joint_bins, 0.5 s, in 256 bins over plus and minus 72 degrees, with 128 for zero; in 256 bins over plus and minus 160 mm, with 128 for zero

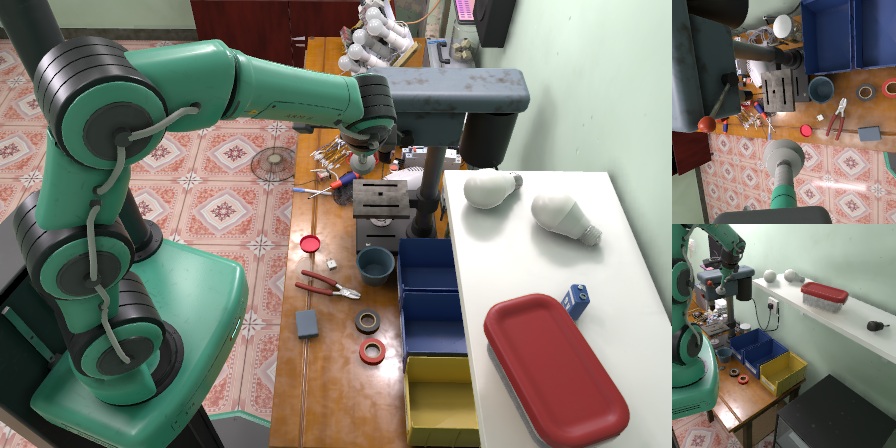R joints -54 5 11 105 35 45 13, 242 448 1278, -15 49 -86, 28 -81 -51, 40. Torso joints 902. Camera 440 -204 1939, -23 59 -77, 94 35 0

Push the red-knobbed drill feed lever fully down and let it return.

122 135 126 120 125 129 136 255 128
